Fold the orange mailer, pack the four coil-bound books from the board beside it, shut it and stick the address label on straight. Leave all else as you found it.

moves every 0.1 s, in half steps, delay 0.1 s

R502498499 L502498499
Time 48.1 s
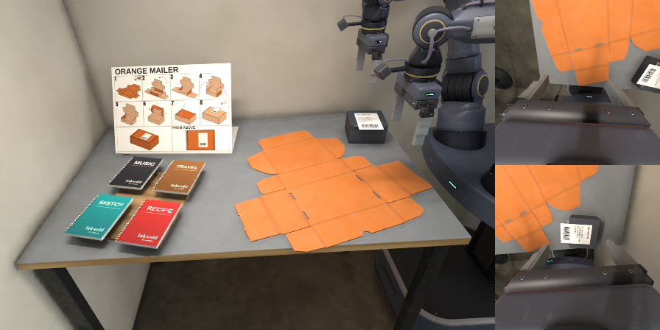C535 R588592492500600500498500600110e659532525 L591600417500600500498500600110e662533386

B500502500
B500509500
L502500499 B500519501
B499528501
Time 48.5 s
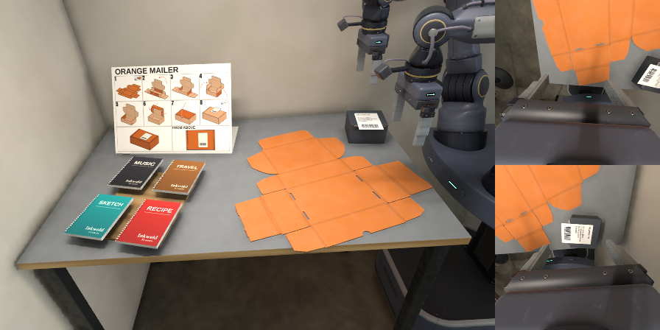C535 R588592490500600500498500600110e659532524 L591599416500600500498500600110e662533384

B499537502
B499544502
B499552502
R502500499 B499560502
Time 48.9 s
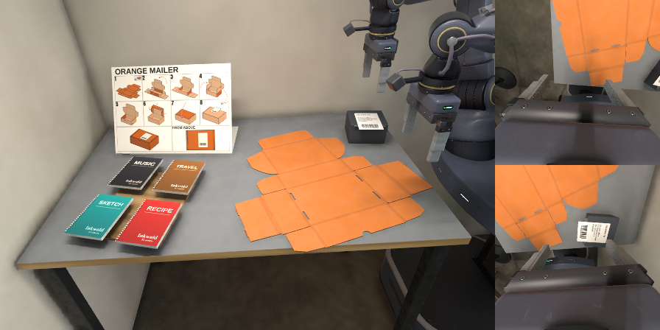C535 R589592473500600500497500600110e659532509 L592600399500600500497500600110e663533370

B499565502
B499568502
B498571503
B498572503
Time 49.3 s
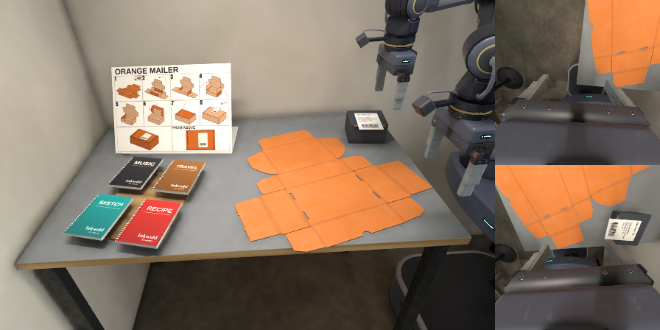C535 R590593445500600500497500600110e660532483 L593600371500600500497500600110e664533344

B499573503
B499574503
B499570503
B498567502
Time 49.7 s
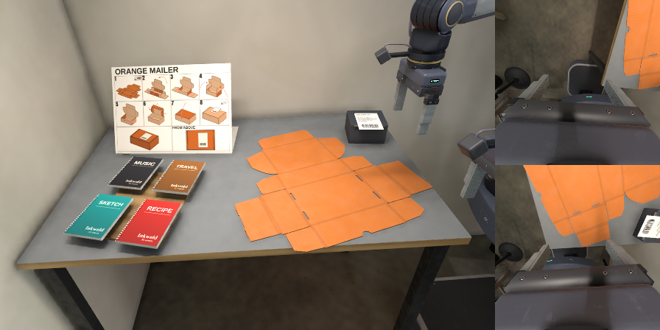C535 R591593410500600500496500600110e661532446 L595600336500600500496500600110e667533306

B499564502
B499558502
B499549502
B499542502
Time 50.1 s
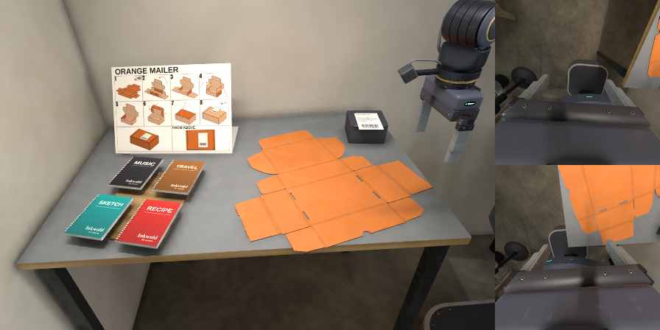C535 R592592388500600500495500600110e662532426 L597600313500600500495500600110e669533287

B499533502
B499525501
B500516500
hold
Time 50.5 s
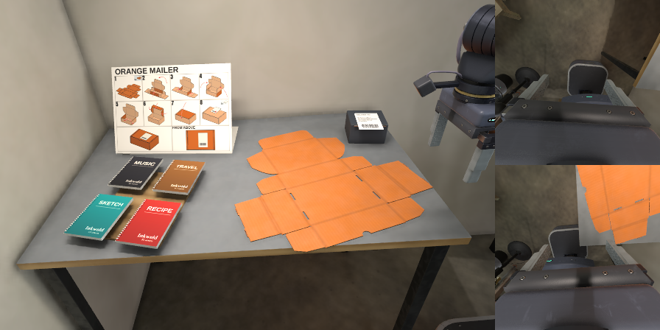C535 R594592374500600500495500600110e663532410 L598600300500600500495500600110e670533271

B502504496
B505507489
B510513480
B514518473
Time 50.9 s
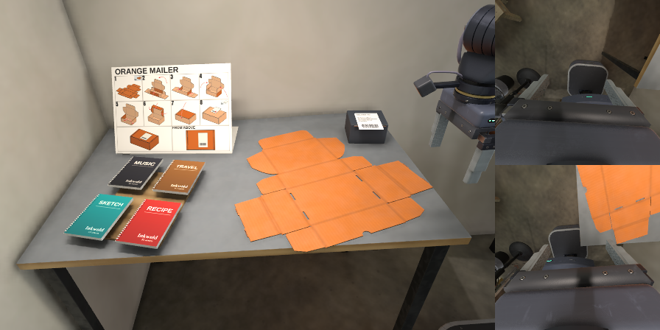C535 R593592375500600500498500600110e663532408 L595600300500600500498500600110e666533269

B517523465
B521527457
B525531450
B529536444
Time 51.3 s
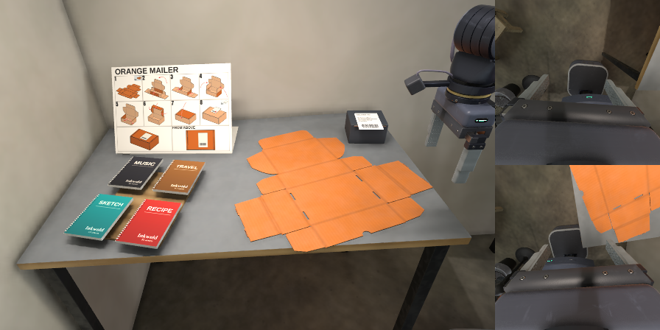C535 R589592376500600500509500600110e663532401 L583600302500600500509500600110e650533262

B532540437
B535543431
B538546426
B541549421
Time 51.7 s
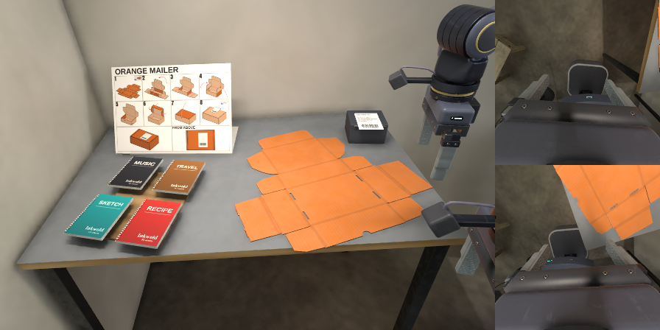C535 R584592379500600500526500597110e661532393 L566600307500600500526500597110e629533257

B541550420
B542552418
B544553415
B547555411
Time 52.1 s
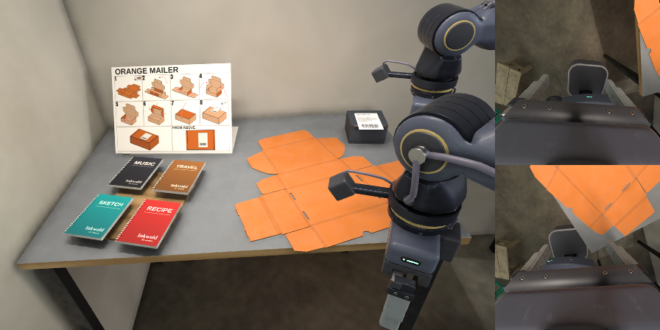C535 R578592384500600500547500588110e657532379 L544600318500600500547500588110e595533255

B547555411
B547556411
B545554413
B545554413
